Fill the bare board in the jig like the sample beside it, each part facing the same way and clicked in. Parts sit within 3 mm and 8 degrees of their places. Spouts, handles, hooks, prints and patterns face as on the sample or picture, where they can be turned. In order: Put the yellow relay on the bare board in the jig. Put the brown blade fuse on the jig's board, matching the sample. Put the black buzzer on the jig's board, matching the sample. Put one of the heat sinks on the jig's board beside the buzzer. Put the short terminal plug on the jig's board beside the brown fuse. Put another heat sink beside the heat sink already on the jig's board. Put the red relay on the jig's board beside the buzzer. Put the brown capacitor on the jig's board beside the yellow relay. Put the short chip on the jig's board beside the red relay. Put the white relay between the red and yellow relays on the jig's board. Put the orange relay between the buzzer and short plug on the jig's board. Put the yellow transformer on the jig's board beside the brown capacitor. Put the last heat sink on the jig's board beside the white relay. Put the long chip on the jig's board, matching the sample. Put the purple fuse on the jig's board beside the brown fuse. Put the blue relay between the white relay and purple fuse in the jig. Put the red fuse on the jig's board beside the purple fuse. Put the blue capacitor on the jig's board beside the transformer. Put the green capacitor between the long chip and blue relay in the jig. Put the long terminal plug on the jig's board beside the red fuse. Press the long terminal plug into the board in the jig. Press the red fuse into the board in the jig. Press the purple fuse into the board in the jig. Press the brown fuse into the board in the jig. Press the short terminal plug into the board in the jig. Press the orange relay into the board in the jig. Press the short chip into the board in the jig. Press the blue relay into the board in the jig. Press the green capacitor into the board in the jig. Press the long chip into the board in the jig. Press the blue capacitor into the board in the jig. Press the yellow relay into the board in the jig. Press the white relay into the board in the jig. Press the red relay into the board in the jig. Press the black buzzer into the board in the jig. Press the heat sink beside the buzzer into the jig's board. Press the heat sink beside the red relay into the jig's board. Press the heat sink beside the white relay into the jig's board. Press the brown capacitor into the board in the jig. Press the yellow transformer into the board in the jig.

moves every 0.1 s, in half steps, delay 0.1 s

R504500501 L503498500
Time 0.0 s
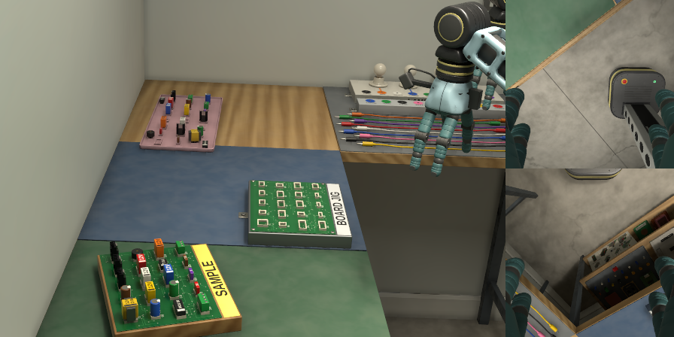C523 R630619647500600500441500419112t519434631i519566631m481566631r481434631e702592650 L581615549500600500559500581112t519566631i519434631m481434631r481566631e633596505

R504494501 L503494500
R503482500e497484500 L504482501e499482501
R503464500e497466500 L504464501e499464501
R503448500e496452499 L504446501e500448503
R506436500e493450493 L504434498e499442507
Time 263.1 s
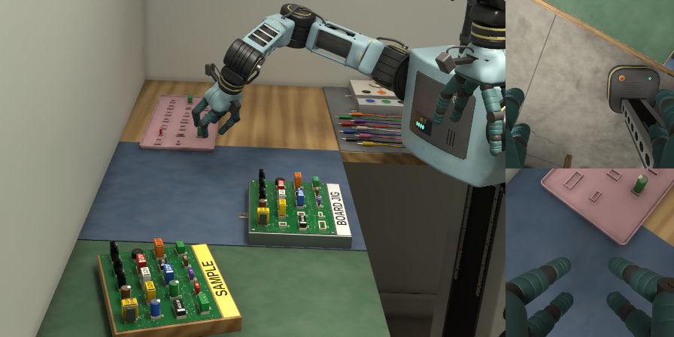C523 R475657685470587538582503557033t519476631i519524631m481524631r481476631e529606732 L585594522500600500456500590112t519566631i519434631m481434631r481566631e648574547

R424500612500544503500
R421500612500546503500
R422506611502546504500
R422514611502544504500
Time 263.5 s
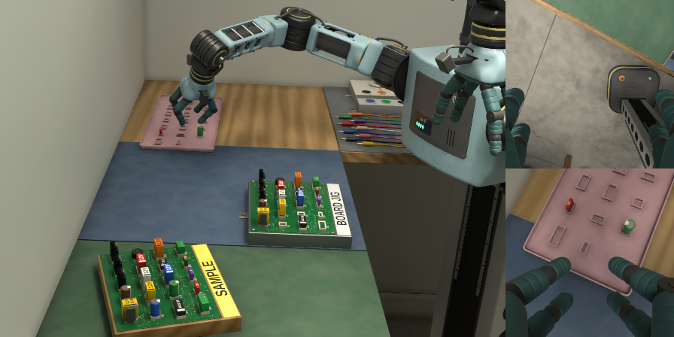C523 R461657704481588544594504533033t519476631i519524631m481524631r481476631e528609731 L585594523500600500456500590112t519566631i519434631m481434631r481566631e648574547

R426528606502542504500
R430538599502540504500
R441542584502534504500
R457536561503524503500
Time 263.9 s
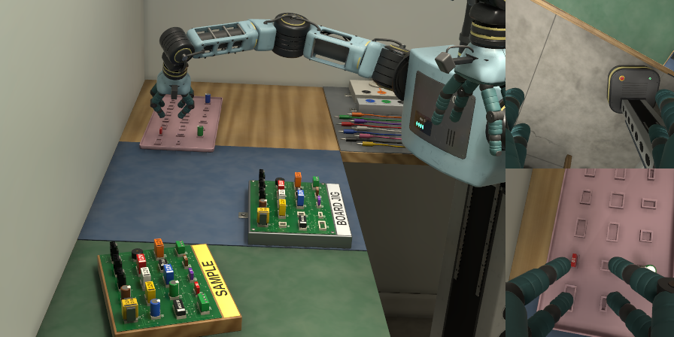C523 R448662722493588548600504508033t519476631i519524631m481524631r481476631e524613722 L585594523500600500456500590112t519566631i519434631m481434631r481566631e648574547

R475526536503514503500
R489514517
hold
hold
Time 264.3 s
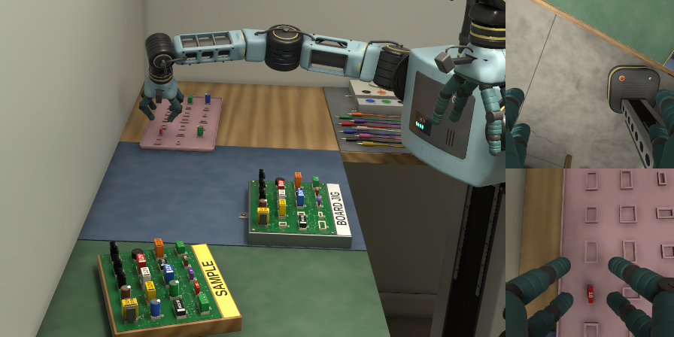C523 R444666729496587549600505499033t519476631i519524631m481524631r481476631e522616716 L585594523500600500456500590112t519566631i519434631m481434631r481566631e648574548

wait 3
R503498500
hold
R504498498
hold
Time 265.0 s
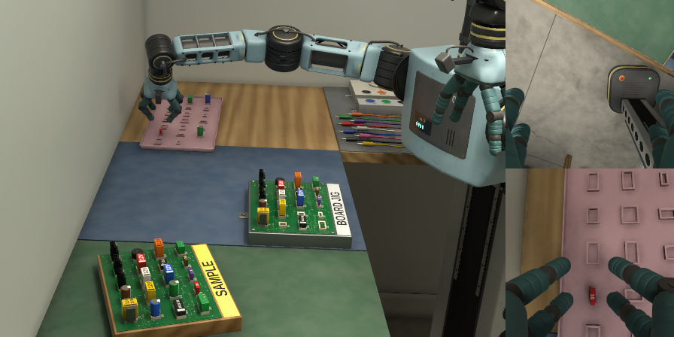C523 R444666729496587549600506499033t519476631i519524631m481524631r481476631e522616715 L585594523500600500456500590112t519566631i519434631m481434631r481566631e648574548

hold
hold
R504508501499502501500t500506500i500494500m500495500r500505500
R506520503499504501500
R506530503500504500500t500506500i500494500m500495500
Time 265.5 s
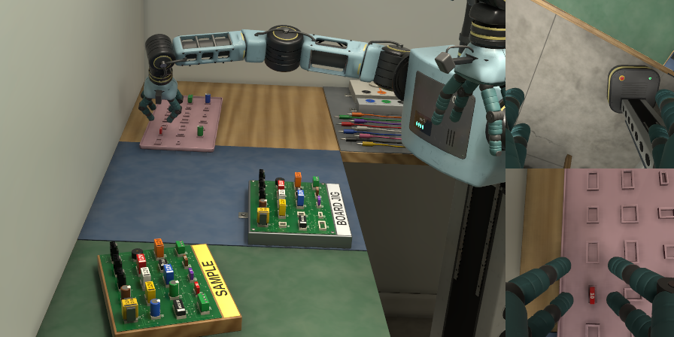C523 R444667729496587549600506499030t519477631i519523631m481523631r481477631e522616716 L585594523500600500456500590112t519566631i519434631m481434631r481566631e648574548

R504534501t500505500i500494500m500495500r500505500
R503528500m500495500r500505500
R504520501t500503499i500496499m500496499r500503499
Rt500509497i500488495m500488496r500511496
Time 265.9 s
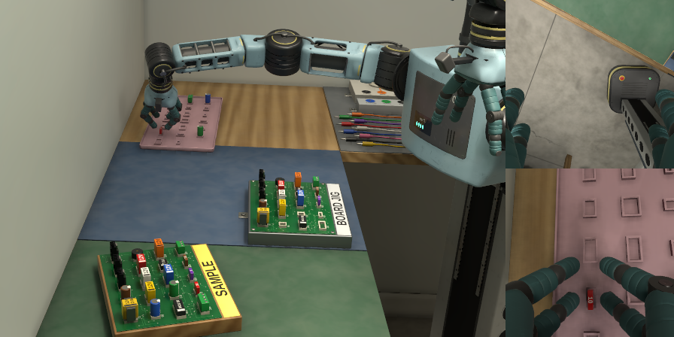C523 R444673729497587549600505497015t519485631i519515631m481516631r481484631e521619715 L585594523500600500456500590112t519566631i519434631m481434631r481566631e648574548

R504504501t500501500i500500499m500499500r500501500
Rt500498501i500503501
Ri500505502
Rr500498501
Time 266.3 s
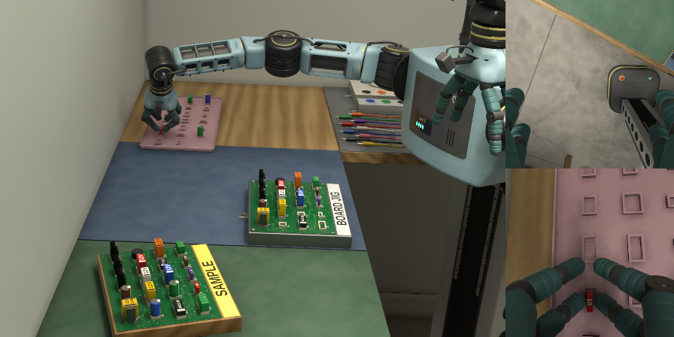C523 R444674729497587549600506497011t519486631i519513630m481513630r481486630e521620715 L585594523500600500456500590112t519566631i519434631m481434631r481566631e648574547

hold
hold
hold
hold
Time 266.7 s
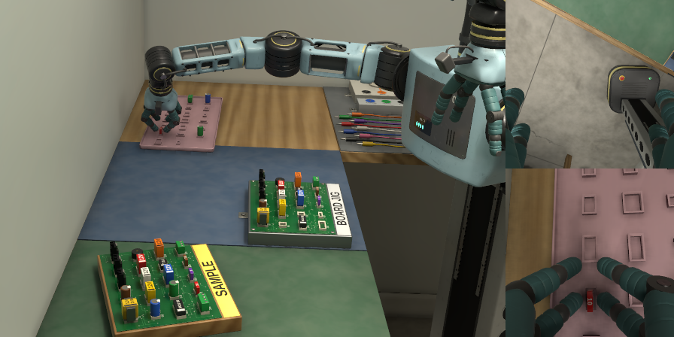C523 R444674729497587549600506497013t519486631i519514631m481514631r481485631e521620715 L585594523500600500456500590112t519566631i519434631m481434631r481566631e648574548

Rt500504500i500497500m500497500r500503500
Rt500505500i500496500m500496500r500504500
Rt500506500i500496500m500496500r500504500
Rt500506500i500496500m500496500r500504500
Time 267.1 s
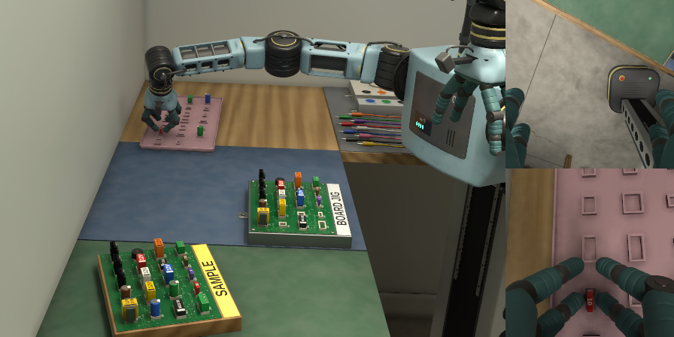C523 R444674729497587549600506497006t519489631i519512631m481512631r481488631e521620715 L585594523500600500456500590112t519566631i519434631m481434631r481566631e648574548

Rt500506500i500496500m500496500r500504500
Ri500496500m500496500r500505500
Ri500496500m500501500r500499500
Rt500503499i500497499m500497499r500503499
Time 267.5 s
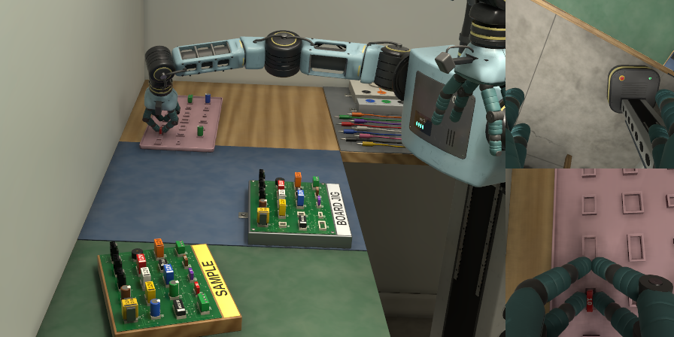C523 R444674729497587549600506497000t519495632i519509631m481509631r481490631e521620715 L585594523500600500456500590112t519566631i519434631m481434631r481566631e648574548

R503496500t500504498i500495498m500494498r500506498
R504470498t500505498m500493498r500507498
R507438495500498500500
R519414482500486500500
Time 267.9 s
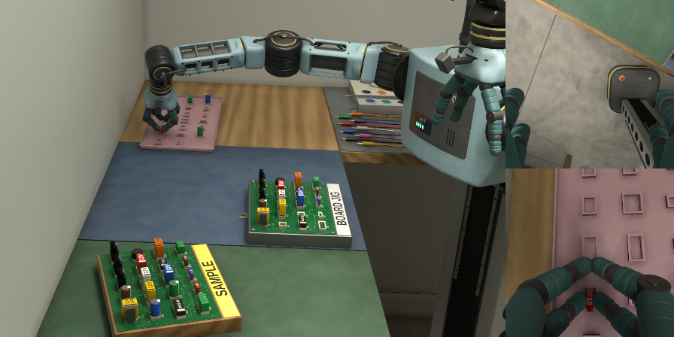C523 R444671729497587549600506497000t519496631i519508631m481509631r481491631e522618716 L585594523500600500456500590112t519566631i519434631m481434631r481566631e648574548

R534408463500472500500e527438565
R545424449500460500500e533448577
R551450439500454500500
R553476434500452500500t500503498
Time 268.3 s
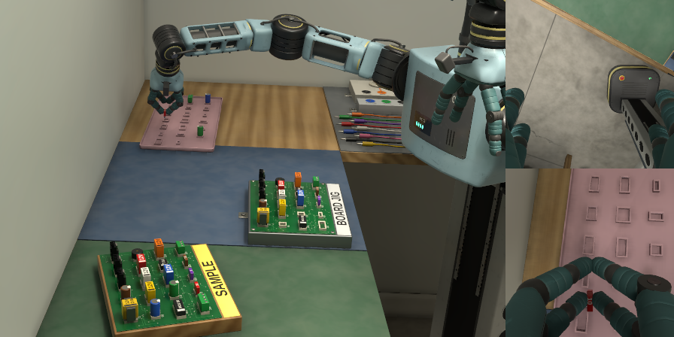C523 R449657722488587548599506514000t519496631i519508631m481509632r481491632e527609728 L585593523500600500456500590112t519566631i519434631m481434631r481566631e648574547

R551490430500450500500
R551498430499450499500
R552498431499450499500
R552500431499450499500i500496498
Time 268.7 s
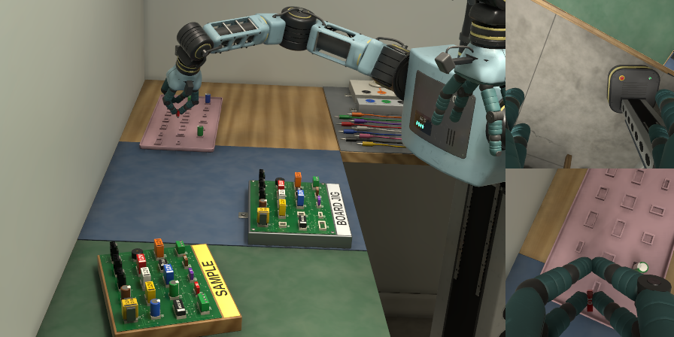C523 R457655710474587543590506543000t519496631i519508631m481509632r481491632e531608737 L585594523500600500456500590112t519566631i519434631m481434631r481566631e648574547

R552500431499452499500
R552500429499450499500
R552500429500450497500t500503499i500496498
R552500429500450497500
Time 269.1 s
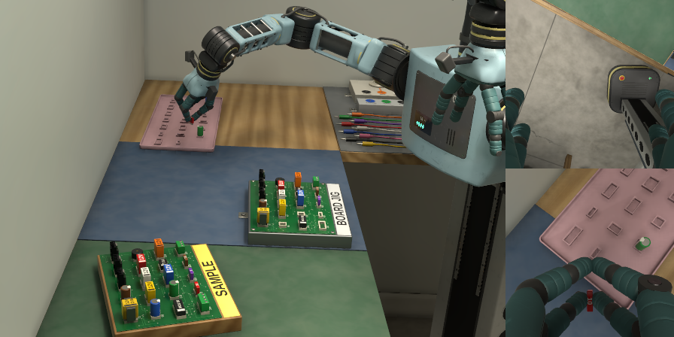C523 R466655698462586533574507567000t519496631i519508631m481509632r481491632e533609741 L585594523500600500456500590112t519566631i519434631m481434631r481566631e648574547

R552500429499450499500e506494505
R552500429500450500500t500502498
R552500429500450500500
R554500430499450499500
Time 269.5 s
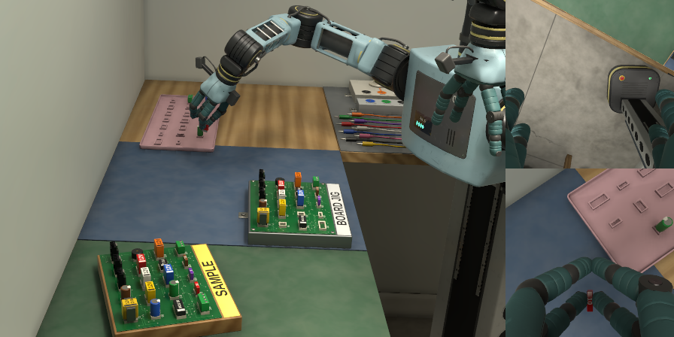C523 R474655685454586521551506586000t519495631i519508631m481509632r481491632e534608742 L585594523500600500456500590112t519566631i519434631m481434631r481566631e648574547

R552500429499450499500i500497498
R554500430499450499500
R552500429499450499500
R554500430499450499500
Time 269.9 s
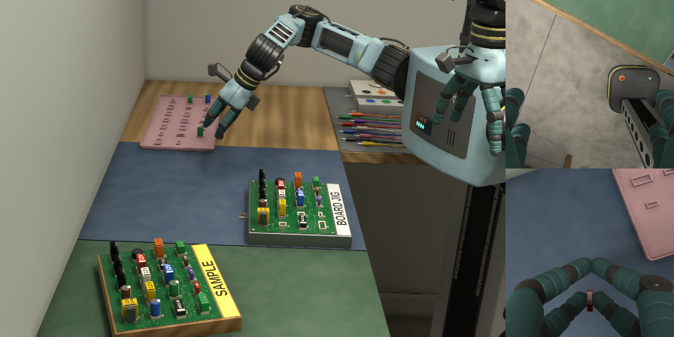C523 R483655672450586507523506597000t519495630i519508630m481509632r481491632e534608741 L585594523500600500456500590112t519566631i519434631m481434631r481566631e648574547

R552500429500450500500e494488486
R555500428500450500500
R555500428500450500500
R555500428499450499500
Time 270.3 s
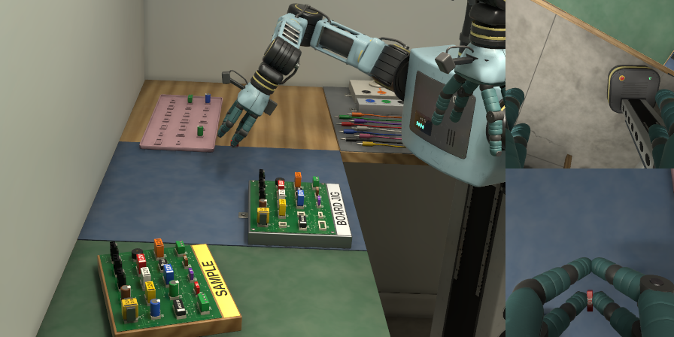C523 R492655659450586492494505600000t519495630i519508630m481509632r481491632e533606739 L585594522500600500456500590112t519566631i519434631m481434631r481566631e648574547

R554500430499450499500
R554498430499450499500i500497499
R555498431499450499500
R555498428500450500500
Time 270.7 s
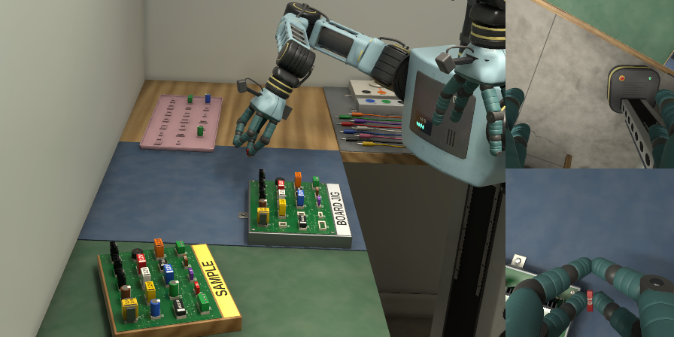C523 R502655647455587478465505593000t519495630i519508630m481509632r481491632e531605735 L585594522500600500456500590112t519566631i519434631m481434631r481566631e648574547

R557500430500450500500e486488465
R557500430499450499500e487486464
R555500431499450499500
R555498431499450499500
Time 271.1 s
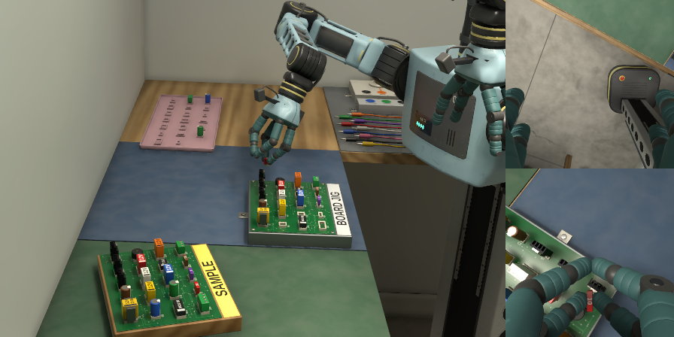C523 R510655635462587467442505581000t519495630i519508630m481509632r481491632e529603730 L585594522500600500456500590112t519566631i519434631m481434631r481566631e648574548

R555498431499450499500
R557498430499450499500
R557500430499450499500
R555500431499450501500
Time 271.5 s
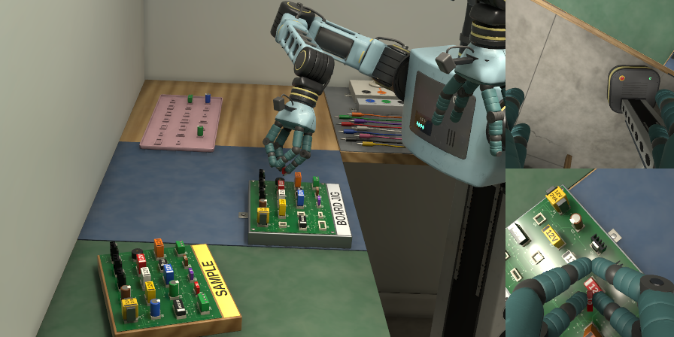C523 R521655621476587457418505557000t519495630i519508630m481509632r481491632e525602720 L585594522500600500456500590112t519566631i519434631m481434631r481566631e648574548

R557502433497450500500
R557504433497450500500e489502441
R557506433499450499500
R551508439500456500500
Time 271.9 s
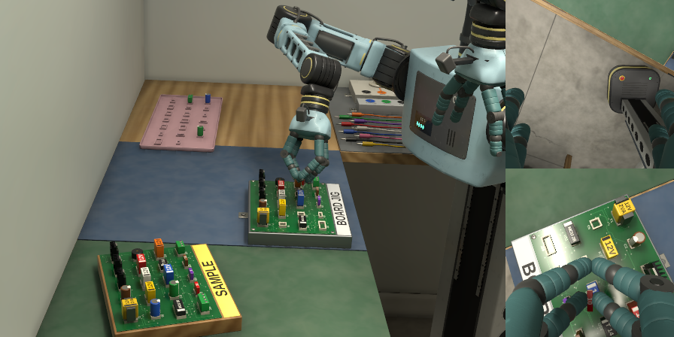C523 R532656609490587451405505530000t519495630i519508630m481509632r481491632e523603709 L585594522500600500456500590112t519566631i519434631m481434631r481566631e648574547

R543508450500464500500
R529506469497476500500
R515502487
hold
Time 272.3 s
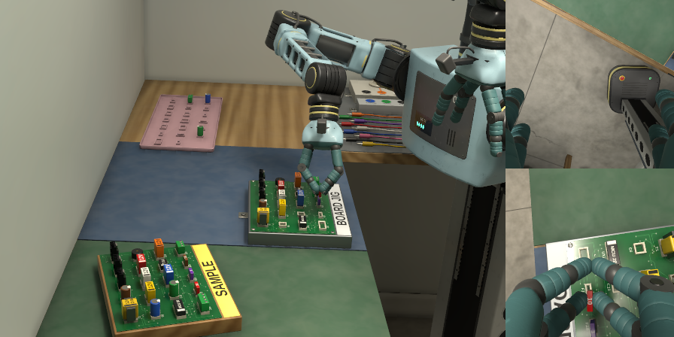C523 R539657600499587450401505510000t519495630i519508630m481509632r481491632e523604703 L585594522500600500456500590112t519566631i519434631m481434631r481566631e648574547

hold
R500498503500500500500
hold
hold
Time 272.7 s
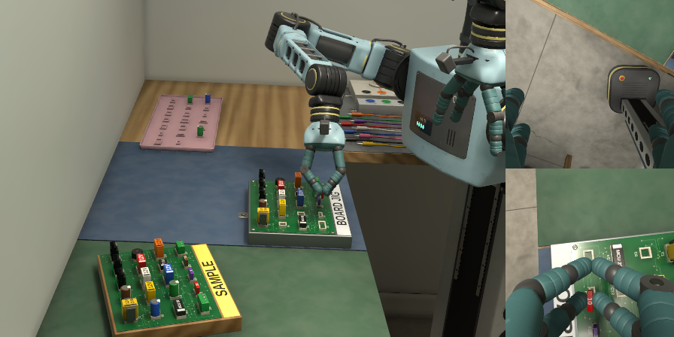C523 R539657600500587450401505509000t519495630i519508630m481509632r481491632e523604703 L585594522500600500456500590112t519566631i519434631m481434631r481566631e648574547

R500504503500490503500
R502510504499482504500
R502524504499484504500
R502536504
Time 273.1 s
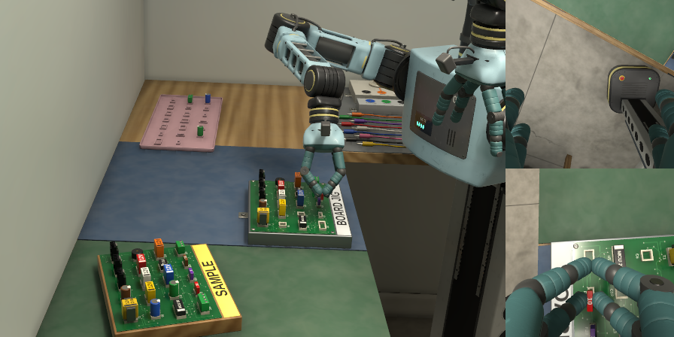C523 R539659600502586450400504502000t519495630i519508630m481509632r481491632e522606703 L585594522500600500456500590112t519566631i519434631m481434631r481566631e648574547

R503540503
R501534501
R503526503
R500516503
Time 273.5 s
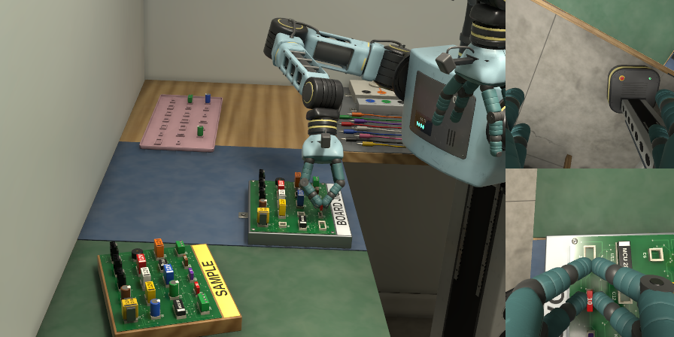C523 R539665600502587450400503501000t519495630i519508630m481509632r481491632e522609702 L585594522500600500456500590112t519566631i519434631m481434631r481566631e648574547

R502510504
R500506503
hold
hold
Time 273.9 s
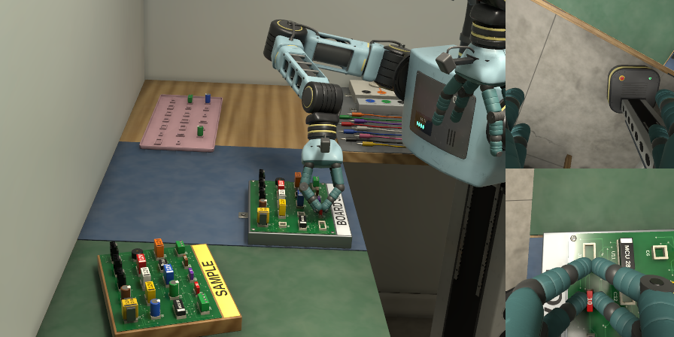C523 R539667600502586450400503501000t519495630i519508630m481509632r481491632e521609702 L585594522500600500456500590112t519566631i519434631m481434631r481566631e648574547

hold
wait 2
R500500503
R499500504
hold
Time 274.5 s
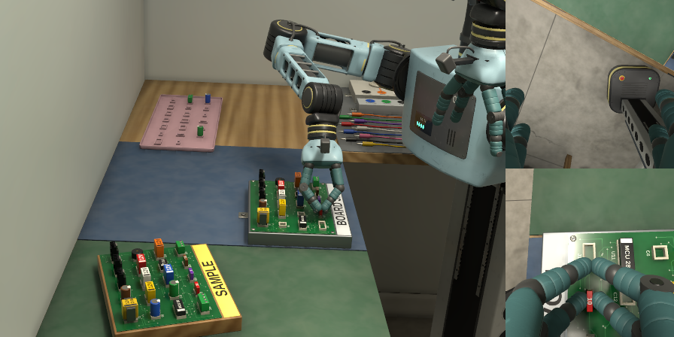C523 R539667600502586450400503501000t519495630i519508630m481509632r481491632e521609702 L585594522500600500456500590112t519566631i519434631m481434631r481566631e648574547

hold
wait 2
Rt500499500i500500499m500497498r500503498
Rt500490501i500507500m500504499r500496499
Rt500484501i500512501m500510500r500491500
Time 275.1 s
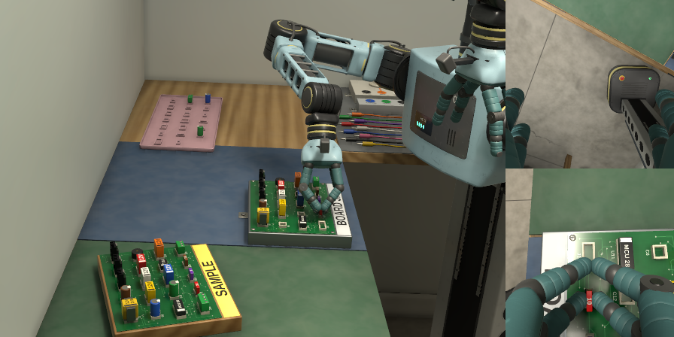C523 R539667601502587450400503501000t519495630i519509630m481509631r481490632e521609702 L585594522500600500456500590112t519566631i519434631m481434631r481566631e648574547

Rt500486501i500512501m500511500r500490500
Rt500492500
R503498503i500503500
hold
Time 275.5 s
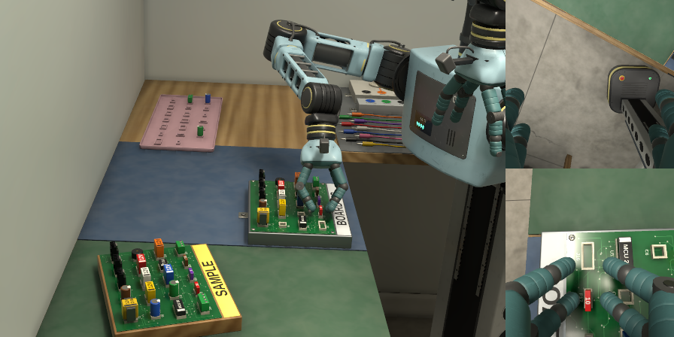C523 R539667601502587450400503501025t519479631i519520631m481519631r481481631e521609703 L585594522500600500456500590112t519566631i519434631m481434631r481566631e648574547

Rt500501500
Rt500501500
R500498503t500501500i500499500
R500482503
R500464506
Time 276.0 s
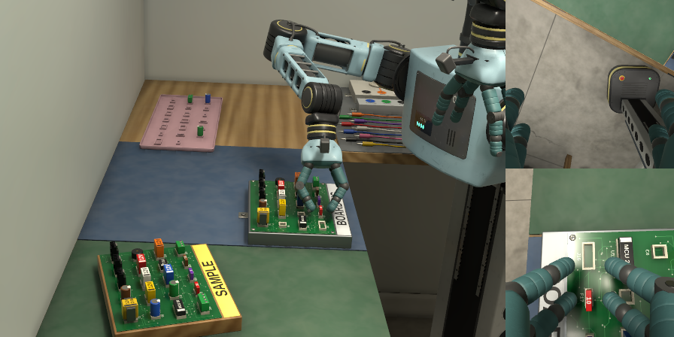C523 R539666601502587450400503501025t519480631i519521631m481520631r481480631e521609703 L585594522500600500456500590112t519566631i519434631m481434631r481566631e648574547

R486450530500510500500e507474531
R469448566500524500500
R450460598500538500500
R441476617501544501500
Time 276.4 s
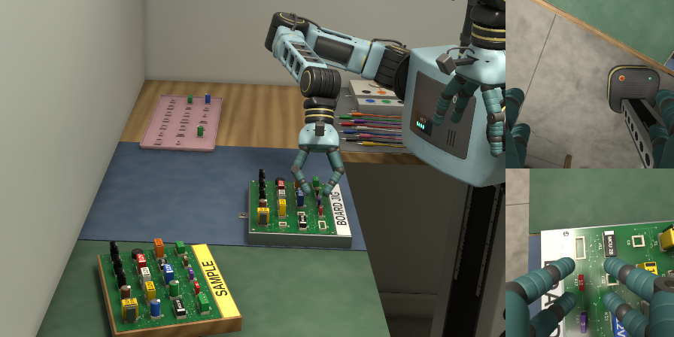C523 R534658609496586450401503512025t519480631i519520631m481520631r481480631e523605713 L585594522500600501456500590112t519566631i519434631m481434631r481566631e648574547

R437488624501548501500
R437496627501548501500
R439500628501548499500e548518616
R440500630503548500500
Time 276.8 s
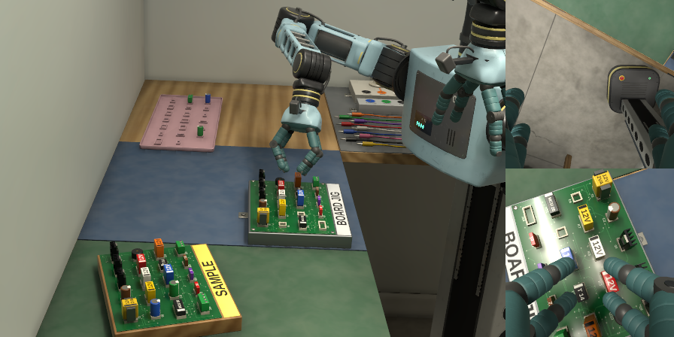C523 R522657631482586452408503539025t519480631i519520631m481520631r481480631e529608733 L585594522500600500456500590112t519566631i519434631m481434631r481566631e648574547

R441500631503548500500
R441500631503548500500
R441500631503548500500
R444500631501548501500
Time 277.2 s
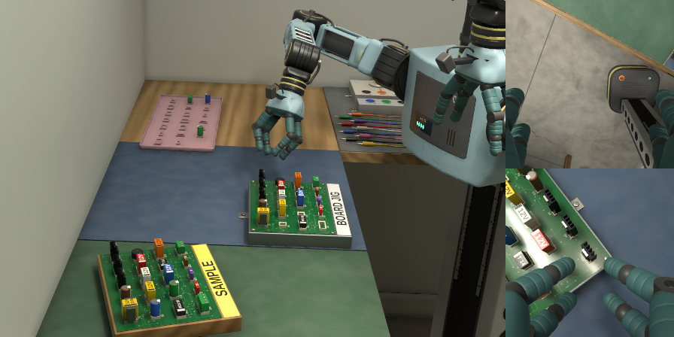C523 R513656650472586458421503561025t519480631i519520631m481520631r481480631e538612747 L585594522500600500456500590112t519566631i519434631m481434631r481566631e648574547

R446500632501548501500
R449502632503546500500
R449502632503546500500
R450500634503546500500
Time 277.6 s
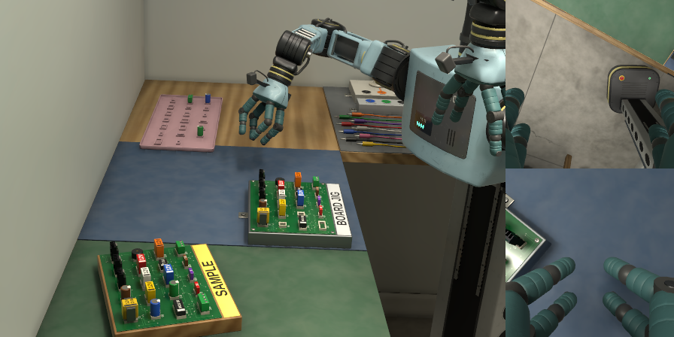C523 R502657676460587469443503582025t519480631i519520631m481520631r481480631e554622762 L585594523500600500456500590112t519566631i519434631m481434631r481566631e648574547

R452500635503546500500e568536533
R453500636503546500500e560534526
R454500635503546500500e553532519
R456502636503548500500e543526512
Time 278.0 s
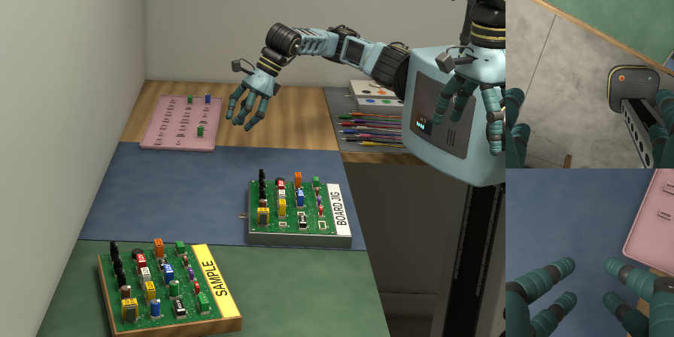C523 R493657699454587481467503594025t519480631i519520631m481520631r481480631e565628767 L585594523500600500456500590112t519566631i519434631m481434631r481566631e647575548

R457500638503548500500e541522511
R459500636503548500500e533516509
R460500637503546500500e529510507
R463502637503546500500e520508505
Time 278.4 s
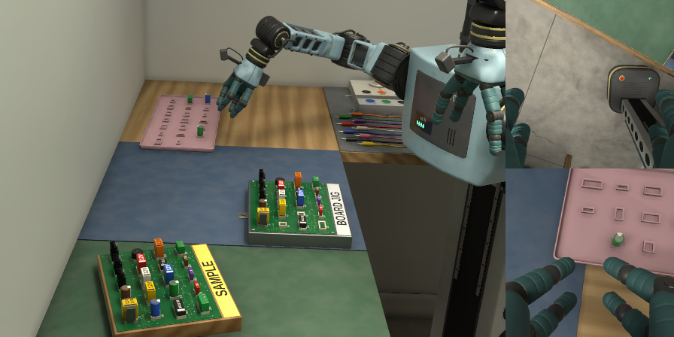C523 R485657722451587495494503600025t519480631i519520631m481520631r481480631e572631768 L585594523500600500456500590112t519566631i519434631m481434631r481566631e648574547

R464500639503546500500e516506504
R464500639504548501500e509500502
R467498639504548501500e500498500
R469498640503548500500e493496499
